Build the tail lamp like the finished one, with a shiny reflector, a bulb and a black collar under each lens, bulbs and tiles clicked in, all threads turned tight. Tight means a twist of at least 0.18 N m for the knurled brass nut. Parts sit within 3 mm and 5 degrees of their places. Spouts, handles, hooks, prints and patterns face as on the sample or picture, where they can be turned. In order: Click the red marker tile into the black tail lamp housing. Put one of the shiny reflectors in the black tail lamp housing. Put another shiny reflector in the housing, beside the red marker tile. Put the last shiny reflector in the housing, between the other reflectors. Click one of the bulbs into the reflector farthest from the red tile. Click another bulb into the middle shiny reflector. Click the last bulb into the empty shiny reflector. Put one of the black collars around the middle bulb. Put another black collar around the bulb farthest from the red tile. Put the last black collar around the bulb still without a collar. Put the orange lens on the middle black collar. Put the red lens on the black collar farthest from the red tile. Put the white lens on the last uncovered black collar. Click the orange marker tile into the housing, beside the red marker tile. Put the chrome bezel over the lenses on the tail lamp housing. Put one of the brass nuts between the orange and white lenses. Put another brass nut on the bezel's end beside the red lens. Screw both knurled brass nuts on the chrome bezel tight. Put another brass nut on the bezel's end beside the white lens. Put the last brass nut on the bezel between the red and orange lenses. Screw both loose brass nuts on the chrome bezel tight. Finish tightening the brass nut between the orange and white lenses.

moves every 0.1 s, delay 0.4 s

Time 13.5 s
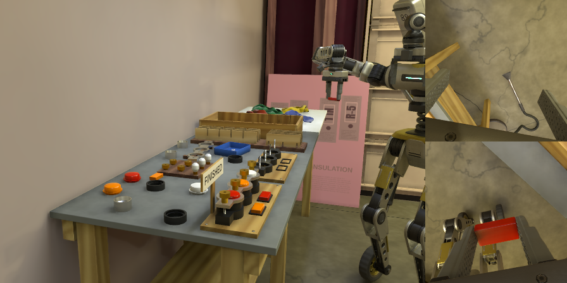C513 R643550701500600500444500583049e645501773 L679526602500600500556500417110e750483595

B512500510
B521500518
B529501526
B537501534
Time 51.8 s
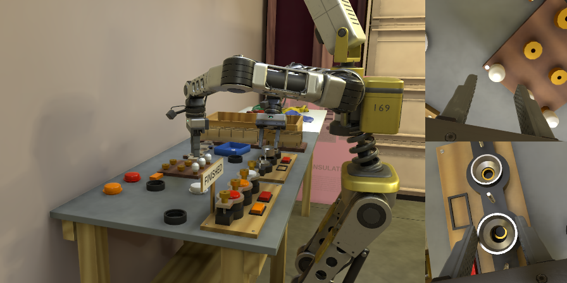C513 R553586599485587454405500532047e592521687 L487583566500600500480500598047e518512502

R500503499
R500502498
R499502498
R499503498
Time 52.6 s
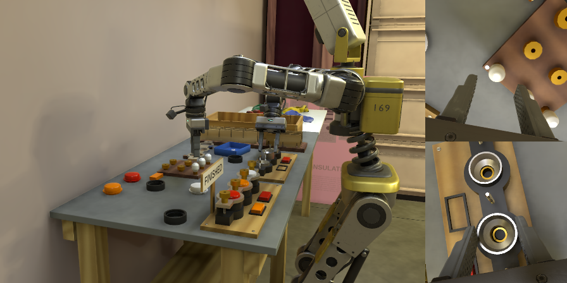C513 R553589598485587454405500532047e591522686 L487583566500600500480500598047e518512502

R500504501495500502500
R500504501495500502500
R500504502495500501500
R500505501
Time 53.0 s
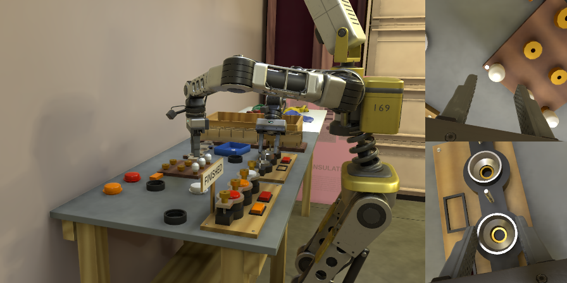C513 R553590598482584449405500532047e595525688 L487583566500600500480500598047e518512502

R500505501499501500500
R500502500
hold
hold
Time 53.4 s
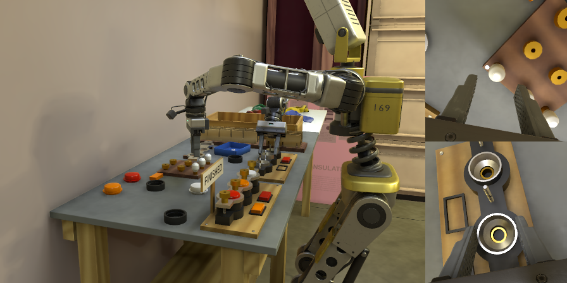C513 R553592599481580443405500532047e599527690 L487583566500600500480500598047e518512502

R500501500500500500521 L500507500
L500513501
L500518501
R500500500 L500519500
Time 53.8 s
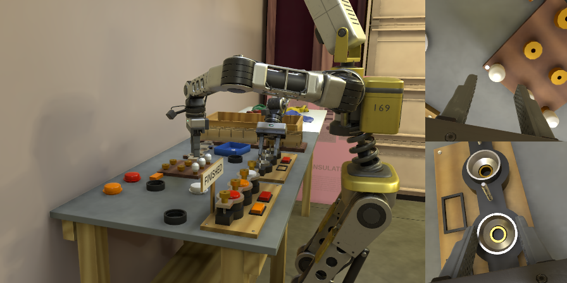C513 R553593599480580443405500533047e599528690 L487583566500600500480500598047e518512502

L500520500
L500517500
L500511500
L500504500
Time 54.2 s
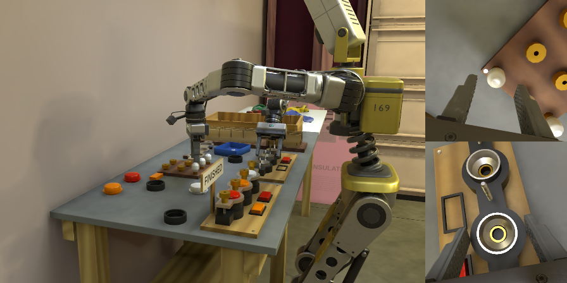C513 R553593599480580443405500533068e599528690 L487590566500600500480500598047e518515503

L500501500
L500500500500500500467
hold
hold
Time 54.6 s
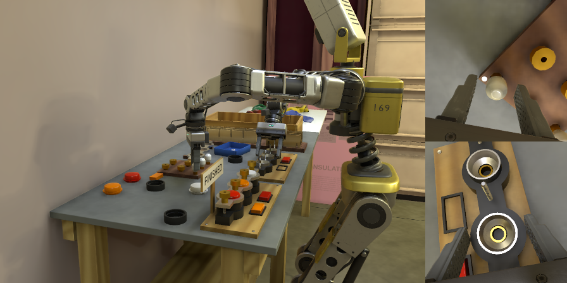C513 R553593599480580443405500533068e599528690 L487594566500600500480500598047e517518504

L500500500
hold
hold
R500494500 L500494500
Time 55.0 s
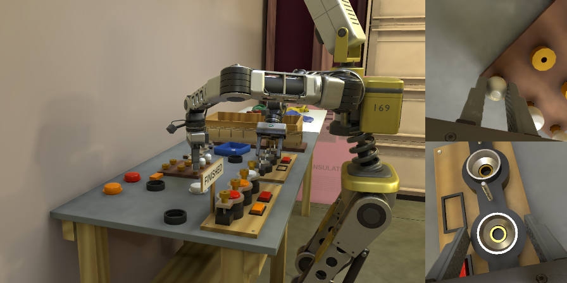C513 R553593599480580443405500533068e599528690 L487594566500600500480500598023e517518504

R499488501e500490500 L502487500
R494479506 L512478502
R488474511502499499500 L525474505
R481477519507500498500 L538478508
R476484525512500496500 L548486510
R472489530515500495500 L553492511e503485501
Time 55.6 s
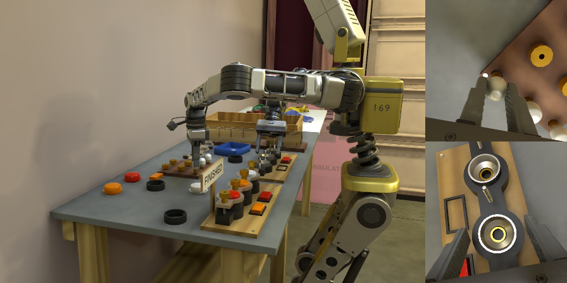C513 R551586601480580443405500533068e600524690 L490588566500600500480500598023e518515503

R468492534517500494500 L553495511
R466493537517500494500 L554496511
R464493539517500494500 L554497511
R463493539517500495500e476484484 L554498511
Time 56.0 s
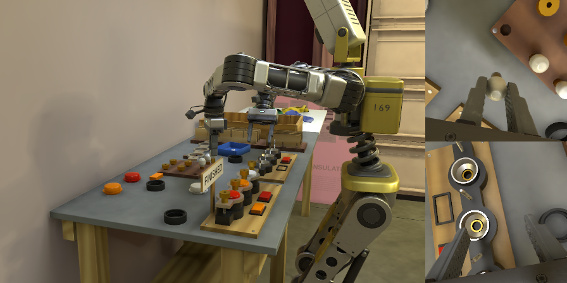C513 R543580610485588456405500532068e596518689 L508582570499600500480500598023e519509501

R464493539516500495500e476484482 L552499511
R467494536515500495500 L545504509
R471495532514500496500 L536509507
R478496523510500498500 L521511504
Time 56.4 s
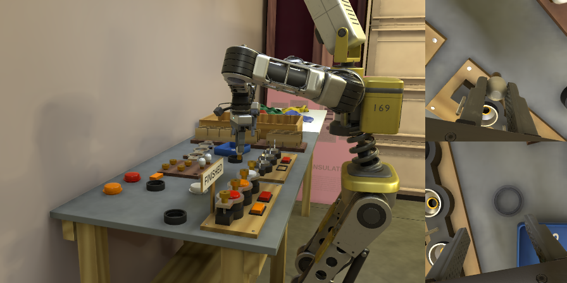C513 R528577626493597479405500532068e587512683 L531581575499600500480500598023e519505507

R487497514506500499500 L508512501
R494499506503500499500 L501508500
R498500502
hold
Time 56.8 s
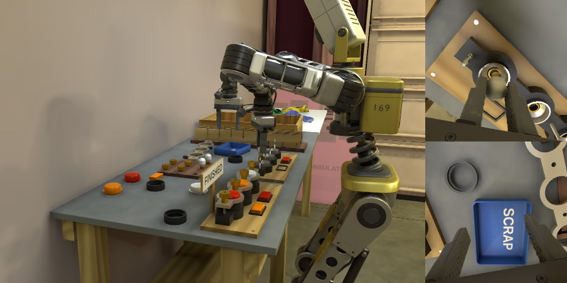C513 R515574639499600497405500532068e578508676 L546584578500600500480500598023e519504515

hold
L499501500
L498503499
L499504499
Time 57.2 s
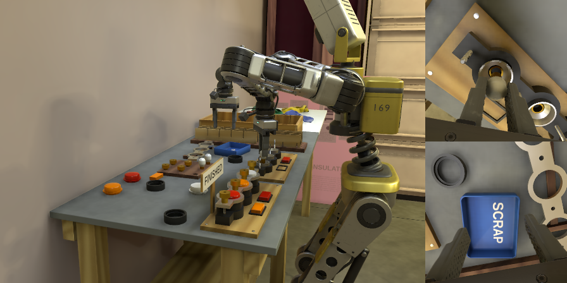C513 R514574641500600500405501532068e577508674 L547586578500600500480500598023e519506516

L499504500
L500505500
L500505500
L500505500
L500505500
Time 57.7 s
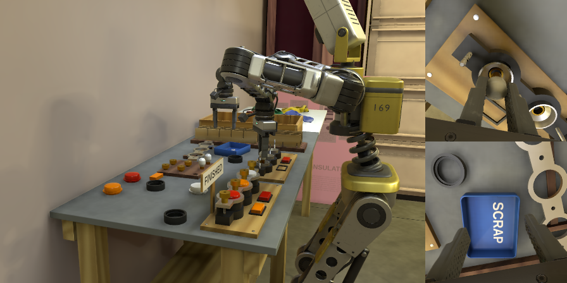C513 R514574641500600500405500532068e577508675 L546587577500600500480500598023e519506516

L500506500
L500505500
L500505500
L500505500
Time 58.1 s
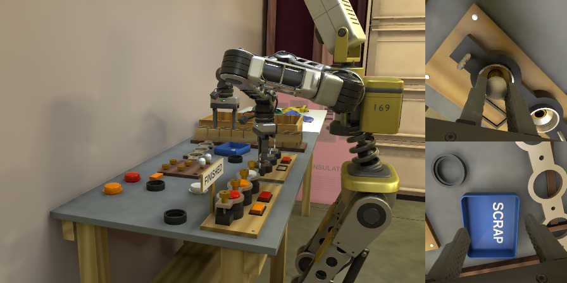C513 R514574641500600500405500532068e577508675 L546590577500600500480500598023e518508516

L500505500
hold
hold
L500508500
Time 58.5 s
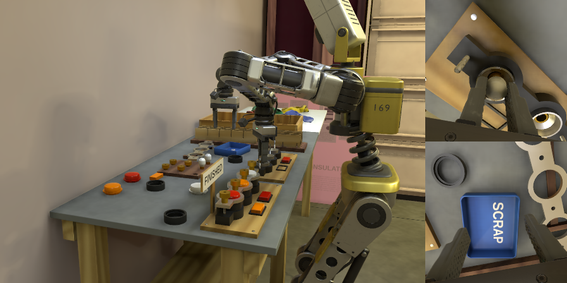C513 R514574641500600500405500532068e577508675 L546591577500600500480500598023e518509517

L500510500
L500513500
L500515500
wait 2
L499511500
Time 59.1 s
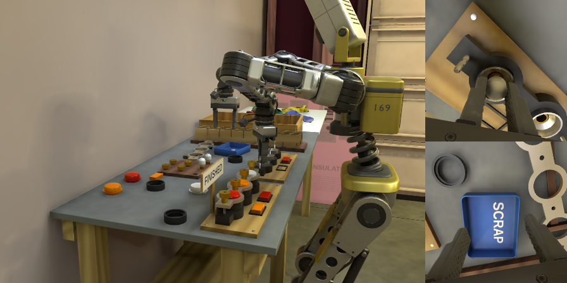C513 R514574641500600500405500532068e577508675 L546591578499600500480500598023e518509517

L499508500
L499505500
L499503500
hold
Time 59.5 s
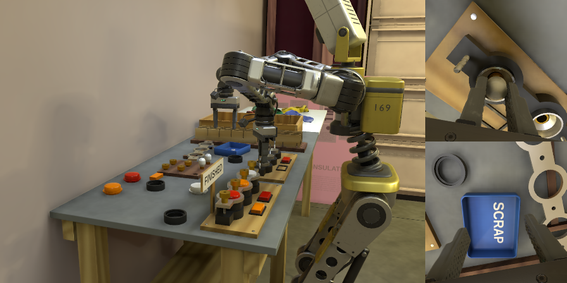C513 R514574641500600500405500532068e577508675 L546591577500600500480500598023e518509517

hold
L499500500
L499499500
L500498500
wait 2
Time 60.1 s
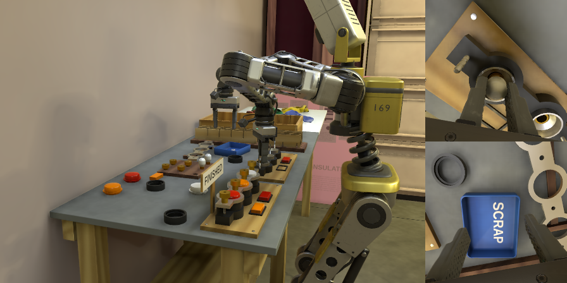C513 R514574641500600500405500532068e577508675 L546591577500600500480500598023e518509517

L500500500
hold
hold
hold
L500500500500500500521
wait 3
L500497500
L500490500
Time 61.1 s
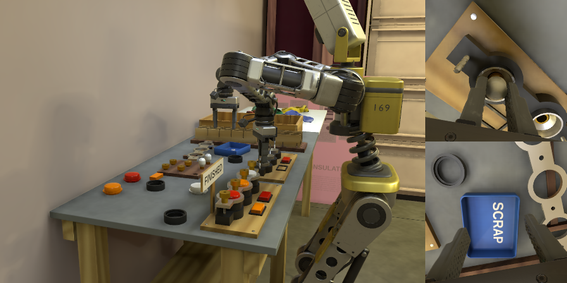C513 R514574641500600500405500532068e577508675 L546591577500600500480500598044e518509517

L497482500
L491475500
L479474501500500500503
L462482502
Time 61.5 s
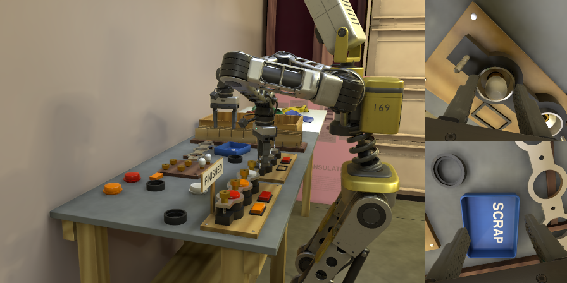C513 R514574641500600500405500532068e577508675 L546590578500600500480500598044e518508516

L448491504
L443500504
L443504504
L443506503
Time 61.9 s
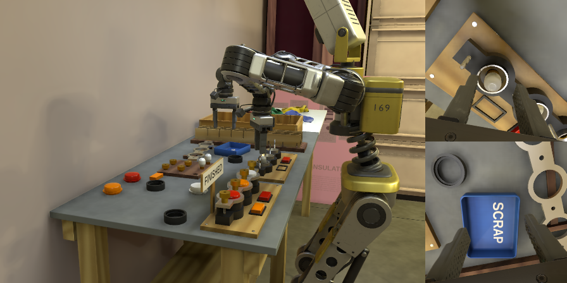C513 R514574641500600500405500532068e577508675 L540580578500600500480500598047e519504511

L444506503
L447506503
L455505504
L468504503
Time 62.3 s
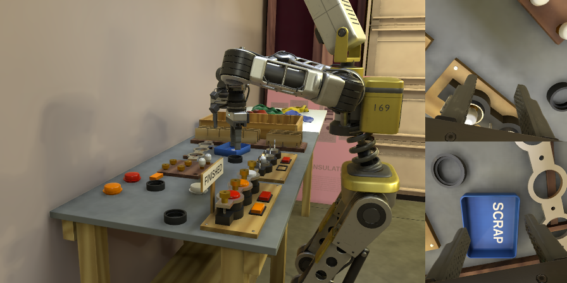C513 R514574641500600500405500532068e577508675 L516580580501600500480500598047e518509510

L482502502
L492501501
hold
hold
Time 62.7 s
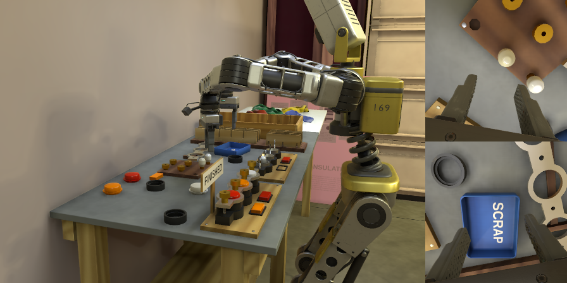C513 R514574641500600500405500532068e577508675 L495582581501600500480500598047e517513514

hold
L501506501
L501513501
L501518501e500505502
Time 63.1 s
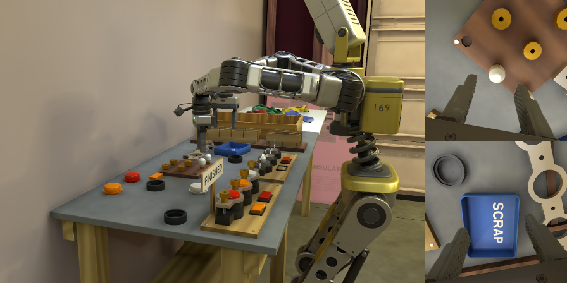C513 R514574641500600500405500532068e577508675 L492583581500600500480500598047e517514515

L500520500
L500519501
L500517500
L500511500
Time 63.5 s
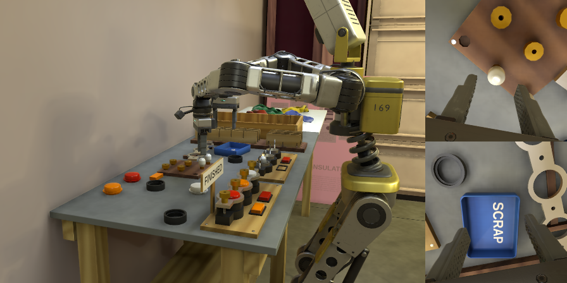C513 R514574641500600500405500532068e577508675 L492587581500600500480500598047e517516516

L500505500
hold
hold
L500500500500500500466
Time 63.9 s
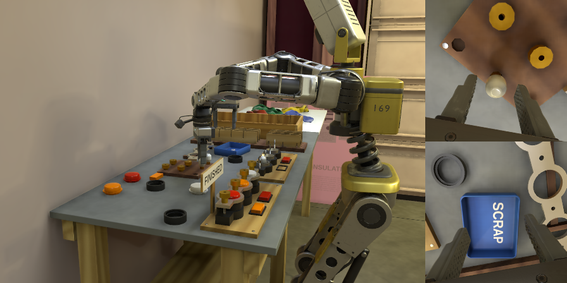C513 R514574641500600500405500532068e577508675 L492594581500600500480500598047e517519517

hold
hold
hold
hold
hold
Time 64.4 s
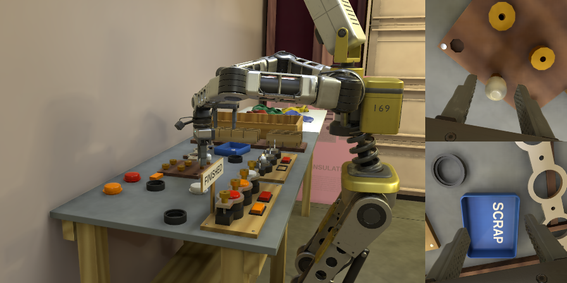C513 R514574641500600500405500532068e577508675 L492595581500600500480500598024e517519517

L500493500
L503486501
L517481505
L533480510
L545482514
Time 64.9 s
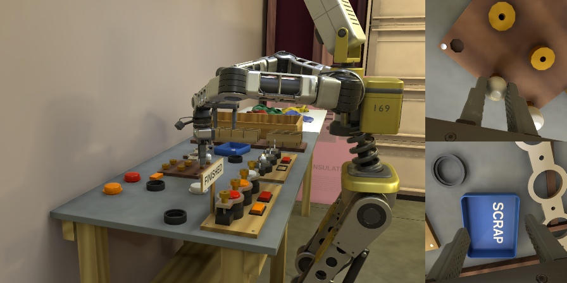C513 R514574641500600500405500532068e577508675 L492594581500600500480500598023e517518517

L552486516
L554489516
L554489517
L554490517
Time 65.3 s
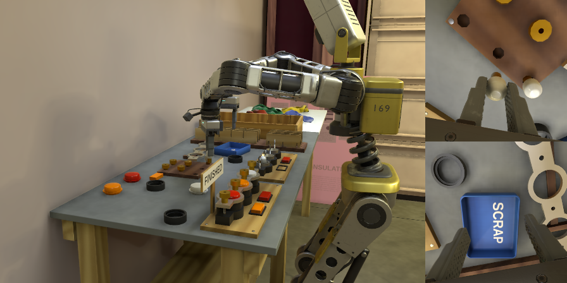C513 R514574641500600500405500532068e577508675 L504586585500600500480500598023e517513516

L554491517e506486523
L554493517
L553496516
L546506514
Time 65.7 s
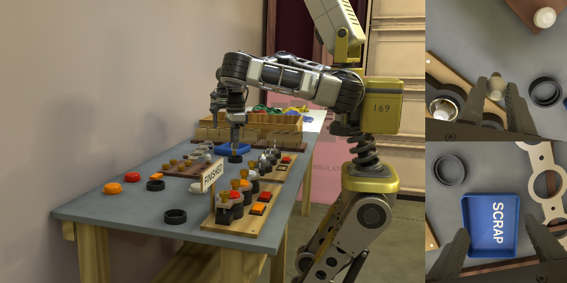C513 R514574641500600500405500532068e577508675 L527581592500600500480500598023e519508523

L535514511
L519518506
L506515502
L500508500
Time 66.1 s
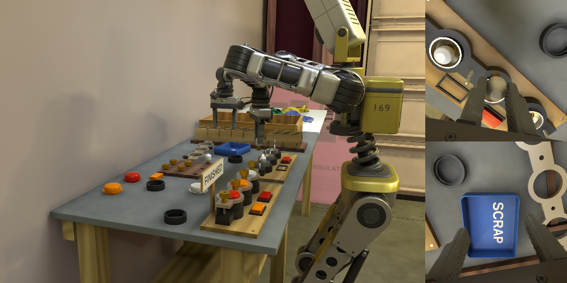C513 R514574641500600500405500532068e577508675 L549580599499600500480500598023e523504535

L499503500
hold
hold
hold
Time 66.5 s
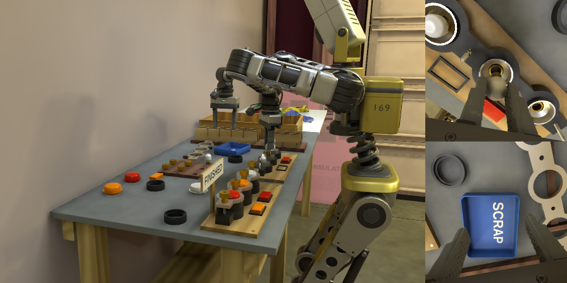C513 R514574641500600500405500532068e577508675 L554586600500600500480500598023e523507540

L499502499
L499504498
L499505499
L500504500
L500504500
L500505500
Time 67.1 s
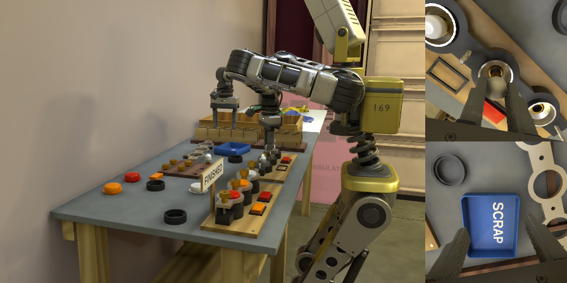C513 R514574641500600500405500532068e577508675 L554587600500600500480500598023e523508540

L500505500
L500505500
L500506500
L500506500
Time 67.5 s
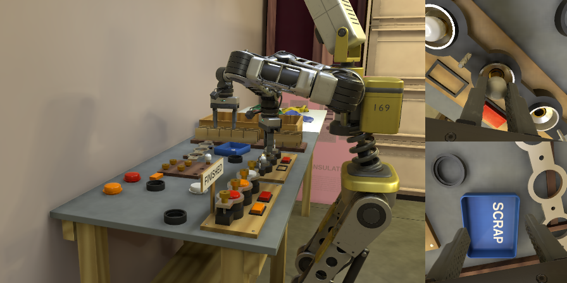C513 R514574641500600500405500532068e577508675 L554588600500600500480500598023e523509540

L500505500
L500505500
hold
hold
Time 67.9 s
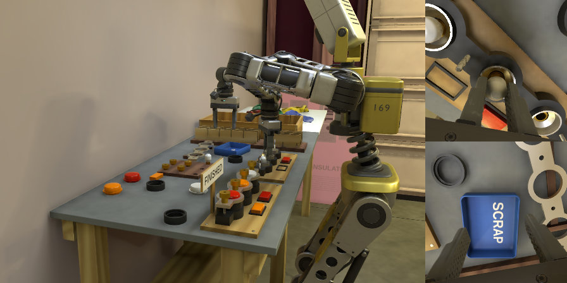C513 R514574641500600500405500532068e577508675 L554591600500600500480500598023e523510540

L500508500
L500510500
L500513500
L500515500
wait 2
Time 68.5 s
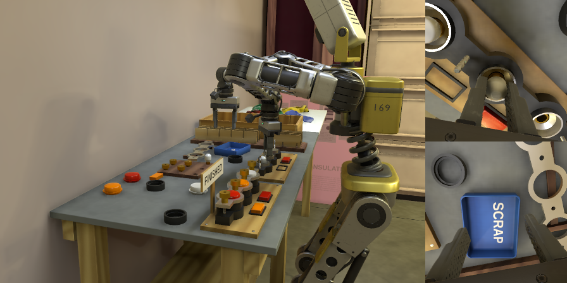C513 R514574641500600500405500532068e577508675 L554591600500600500480500598023e523510541

L499511499
L499508499
L500505500
L500503500
hold
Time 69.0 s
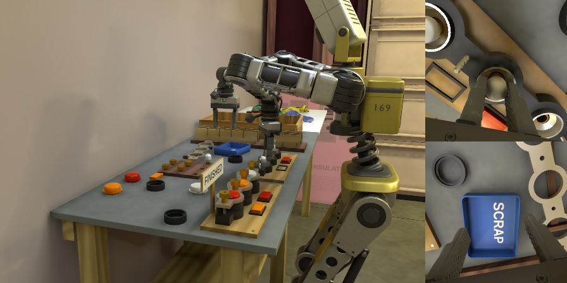C513 R514574641500600500405500532068e577508675 L554591600500600500480500598023e523510541

hold
L499500500
L499499500
L500498500
hold
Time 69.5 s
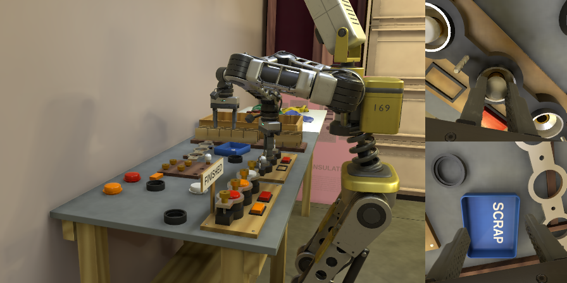C513 R514574641500600500405500532068e577508675 L554591600500600500480500598023e523510541

hold
L500500500
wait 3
R498502494500500500479 L500500500500500500521
R495503486
R490505474
R487507464 L500499500
R484509456 L500493499
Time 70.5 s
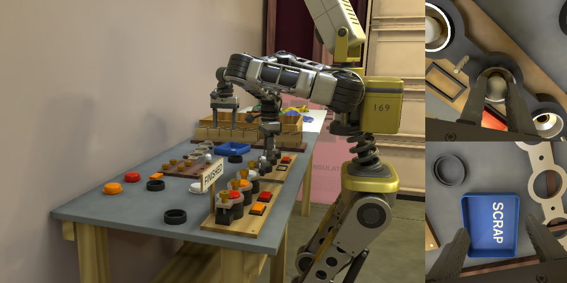C513 R514574641500600500405500532068e576508674 L554591600500600500480500598024e523510541

R482509451 L499485499
R481509449 L497476496
R482509450 L494471490500500500536
R483509453 L486471476
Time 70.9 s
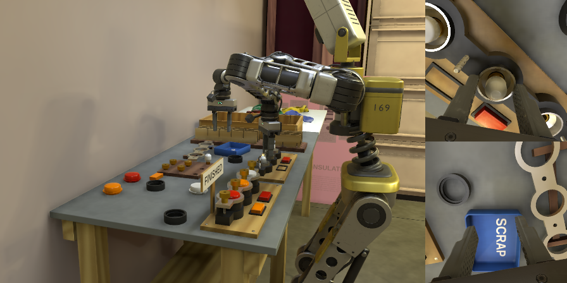C513 R509577629500600500405501532047e567509665 L554591600500600500480500598044e523509540

R485507459 L478476464
R489505470 L472483456
R493504482 L471488454
R497502492 L471490454
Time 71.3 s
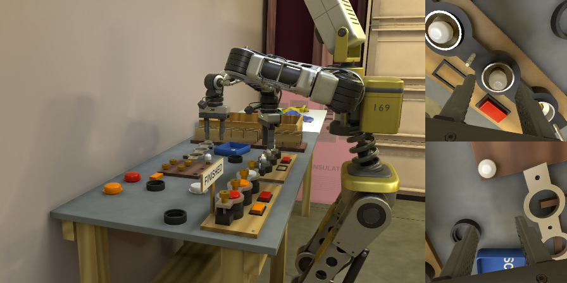C513 R501581605501600500405501532047e557513648 L551579595500600500480500598080e522503532

L471491453
L471492453
L471491453
L471491453e518503450
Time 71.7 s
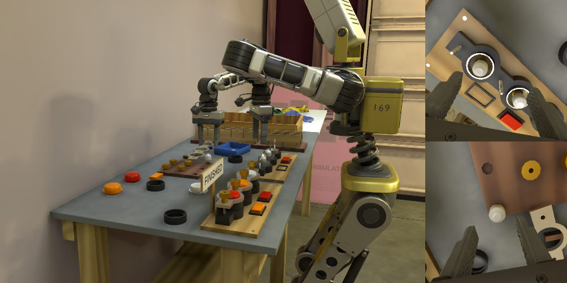C513 R497583596501600500405501532047e553515640 L539573576500600501480499598080e520501508

L471492453
L471491454
L471491453
L471491453
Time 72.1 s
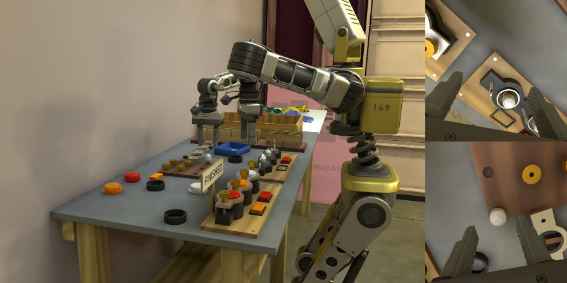C513 R497583596500600500405500532047e553515640 L528569558500600500480500598080e526503484

L470492453
L470491454
L471491454
L471491453e517504484
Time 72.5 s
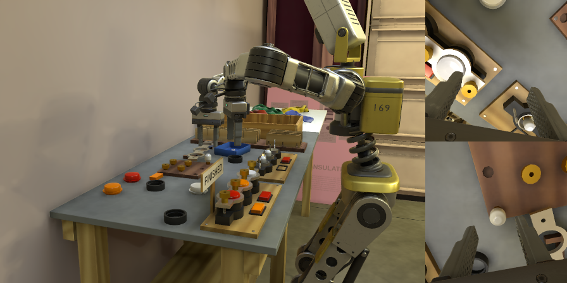C513 R497583596500600500405500532047e553515640 L514565536500600501480500598080e536508467

L471491453
L471491453
R499500500 L470492454
L470495454
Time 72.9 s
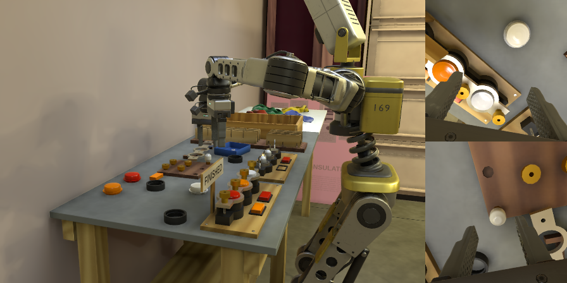C513 R497583596500600500405500532047e553515640 L503562518500600500480500598080e544512458

L471500454
L473512457
L476526462
L483541474
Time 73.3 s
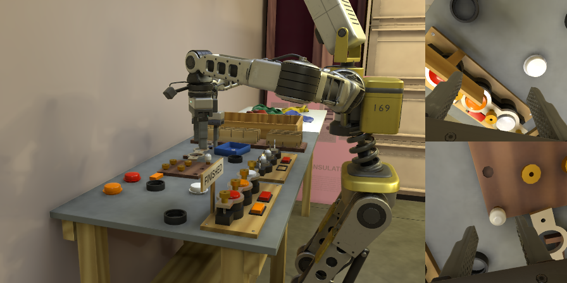C513 R497582596500600500405500532047e553515640 L489558496500600500480500598080e547514455

L490550485e499508500
L496551494
L499545499
L500534501
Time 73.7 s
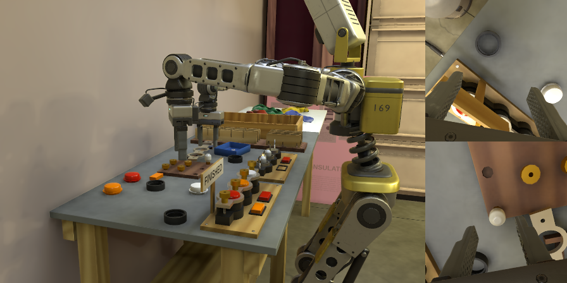C513 R497583596500600500405500532047e553515640 L480565481500600500480500598080e546517455

L500521501
L500509501
hold
L500500500
